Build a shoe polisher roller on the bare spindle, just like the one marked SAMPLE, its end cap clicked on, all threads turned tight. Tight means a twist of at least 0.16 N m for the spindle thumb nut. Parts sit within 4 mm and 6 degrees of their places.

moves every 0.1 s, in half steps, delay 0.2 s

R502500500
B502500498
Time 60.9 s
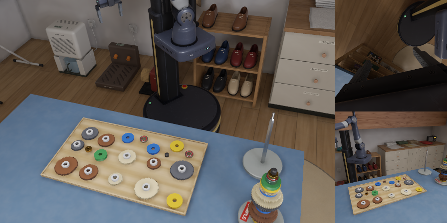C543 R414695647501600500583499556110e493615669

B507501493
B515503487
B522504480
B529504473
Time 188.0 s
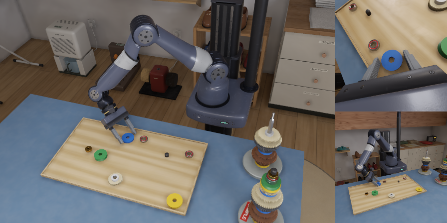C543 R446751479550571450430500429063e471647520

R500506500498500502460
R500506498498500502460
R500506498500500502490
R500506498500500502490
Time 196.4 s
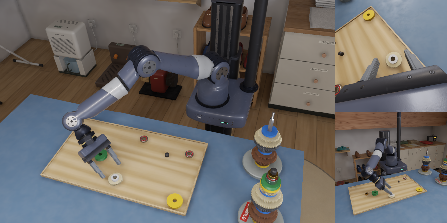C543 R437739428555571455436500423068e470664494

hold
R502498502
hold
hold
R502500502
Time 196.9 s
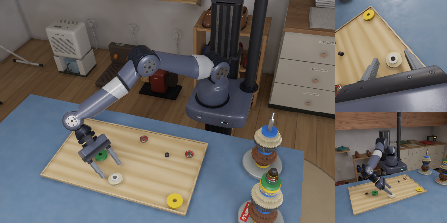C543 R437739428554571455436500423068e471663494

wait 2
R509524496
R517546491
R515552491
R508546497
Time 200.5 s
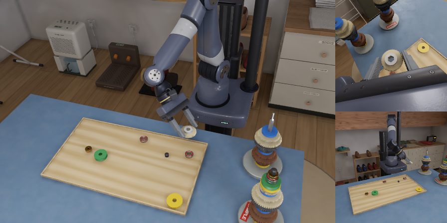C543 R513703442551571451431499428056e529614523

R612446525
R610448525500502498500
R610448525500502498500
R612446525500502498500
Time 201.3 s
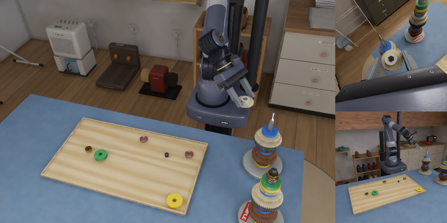C543 R562680453548571449428499431056e545617563

R504498499
hold
hold
hold
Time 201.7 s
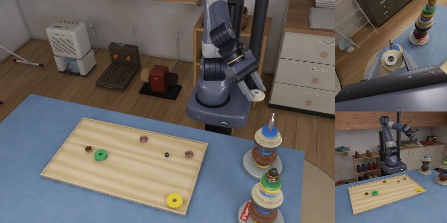C543 R569677454549570449428500431056e541618567

hold
R495504497
hold
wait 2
R522502478
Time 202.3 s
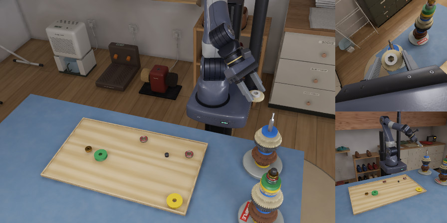C543 R568677454549571449428500431056e542617566

R543504454
R553510442
R551514446
R538528461
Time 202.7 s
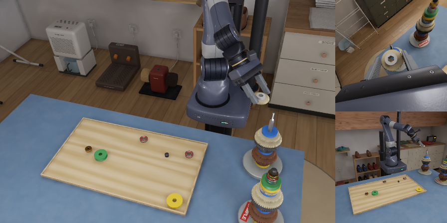C543 R573677449549571449428500431056e539616561

R519544478
R505552493
R500554498
R498558500
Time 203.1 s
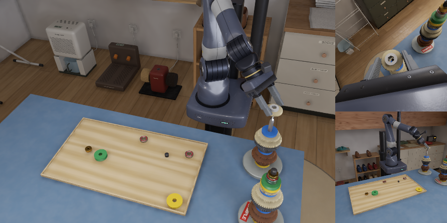C543 R581683440549571449428500431056e539613548

R498562500
R498564502
R498560500
R498542500
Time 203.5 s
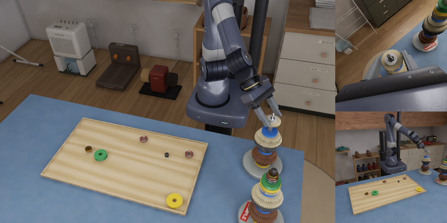C543 R581695440549571449428500431056e540613542

R498522500502498500500
R498512502
R498506502500500500500
hold
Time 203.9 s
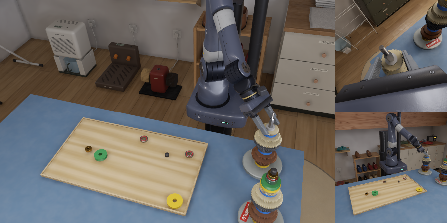C543 R581704440549571449428500430056e541612536

hold
R500506500502500500513
hold
hold
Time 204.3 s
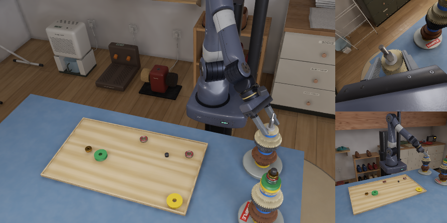C543 R581704440549571449428500431056e541612536

hold
R495498505
R476476525
R452456541
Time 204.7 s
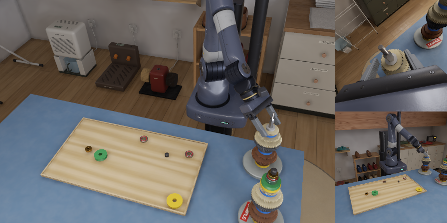C543 R582704440549571449428500431069e541612535

R427460537498504500500
R409482516500508502497
R401518483500514502500
R400548451500518500500
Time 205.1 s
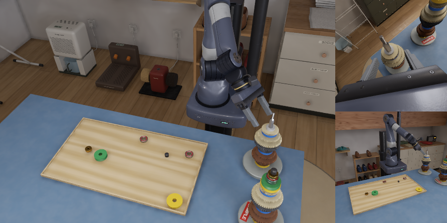C543 R572697446549570448427500431069e540613549

R399564437502518500500
R399566435500518502500
R397566437500520502500
R400566439500520500500
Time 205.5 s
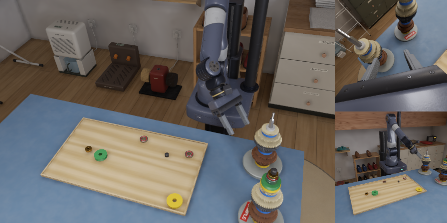C543 R551704438543571444420501440066e541612537

R399564437500520500500
R399564437498520502500
R399564437498520502500
R400564439500520502500
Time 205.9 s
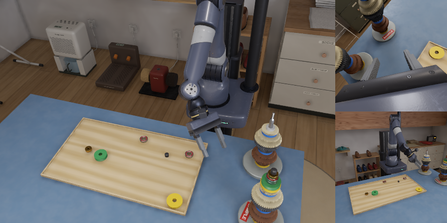C543 R529717425535571438412501452066e532615515

R400564439500520500500
R402562440500520500500
R418554450498516502500
R438542462498512502500
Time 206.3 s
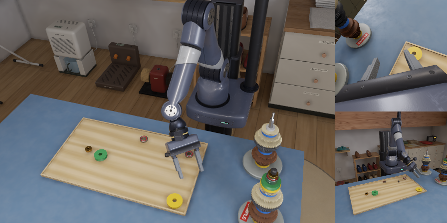C543 R508731411525571434406501465066e519624497

R466524480
R489508494500504500500
hold
hold
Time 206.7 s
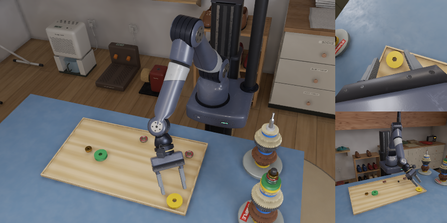C543 R494739403519571432404500473066e511632488

hold
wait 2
R503500504
hold
R501502504
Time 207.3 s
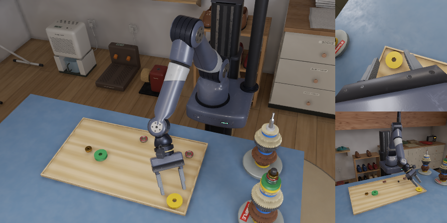C543 R494739403519571432404500474066e511632488

hold
R500502502
R501514496
R503536485
R503550483
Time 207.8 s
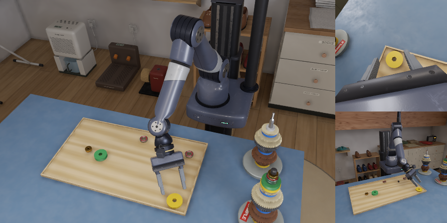C543 R495739403519571432404500474066e511632488

R503552491
R502540500
R500526502498500500500
R500514502
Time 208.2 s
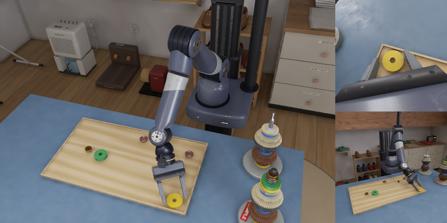C543 R495749400519571432404500474066e509638482

R500506502
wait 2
R500506502500500502460
R500506502500500502460
R500506502502500500460
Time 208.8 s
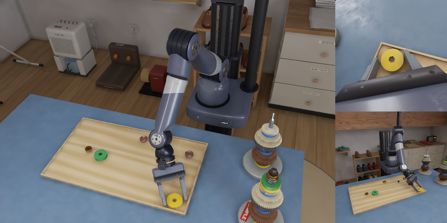C543 R495751400519570431404500474066e507640480

R500506502502500500460
R500506502500500502490
R500506502500500502490
R502484502502500500490
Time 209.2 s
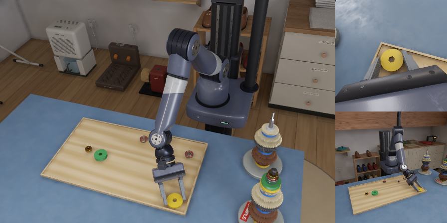C543 R495751400519570432404500474057e507640480

R505446503502498500500
R521414515500492500500
R547410536500482500500
R570414551500474500500
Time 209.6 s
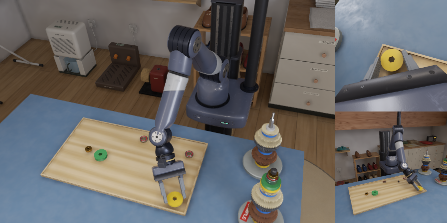C543 R495746400519571432404500473057e509637483

R582422559500470500500
R584426560500468500500
R586426562500466500500
R586426562500466498500
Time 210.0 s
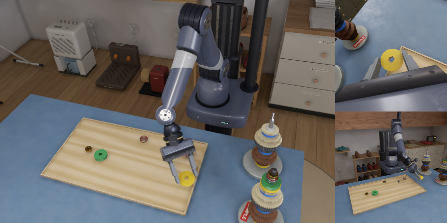C543 R509727409530571436410500457057e519624497

R584428560502466498500
R584428560502466500500
R584426560500466500500
R586426560500466498500
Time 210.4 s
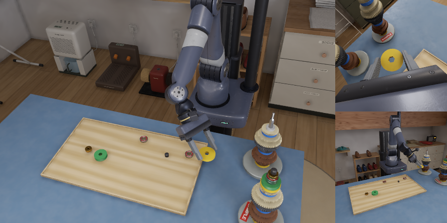C543 R527710422545571445423500436057e530616514

R586426560500468498500
R583426558500468498500
R586424560502466498500
R577432553502468500500
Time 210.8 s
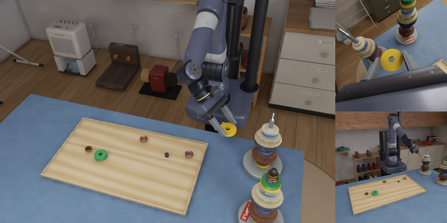C543 R546693435556571457440499420057e539613530

R561446544500476500500
R539466528500484498500
R516486511
hold
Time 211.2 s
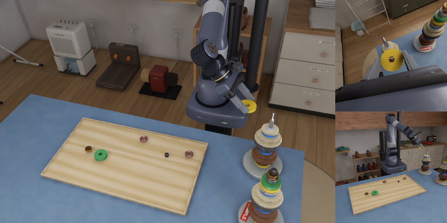C543 R562679446564571471459500409057e542613542

R498502500
hold
hold
hold
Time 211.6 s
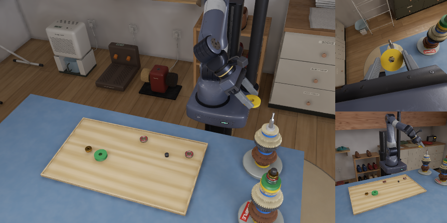C543 R564677448565571473462500408057e542613543

R498502498
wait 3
R532504486500498500500
R566506472500494500500
R578512468
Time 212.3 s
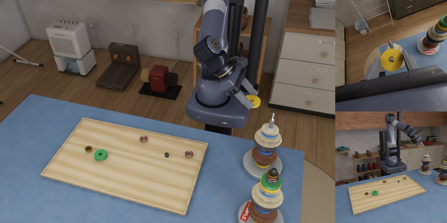C543 R564677448565571473462500408057e542613543

R572522471500496498500
R546540482
R519554493
R504560499
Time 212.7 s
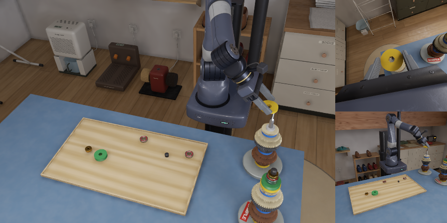C543 R579680441566571476465500406057e541612536

R500562500
R498558500
R498552500
R498538500
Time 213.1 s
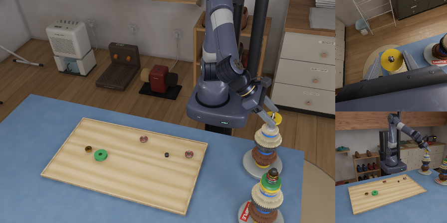C543 R582692440566571476465500406057e541613530

R498522500
R498510500
hold
hold
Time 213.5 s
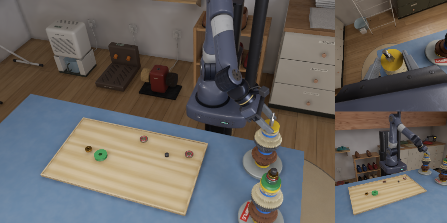C543 R582700440567570475465500406057e541613525

R500506500500500502512
hold
hold
R498502502
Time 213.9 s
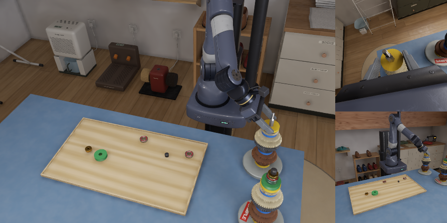C543 R582700440567570475465500406063e541613525

R483490507
R458468518
R431452524
R409454526500502500500
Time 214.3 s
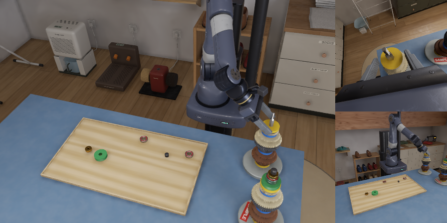C543 R579698441566571475465500406069e541613526

R396476523500504500494
R387510516500508500500
R386536510500510500500
R384544509502512502500
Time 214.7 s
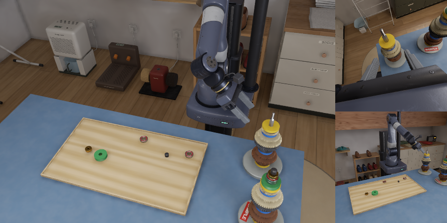C543 R559690446566570473463500407064e541612535

R384544510502512502500
R384544510500510502500
R384544509500510502500
R384544509500512500500
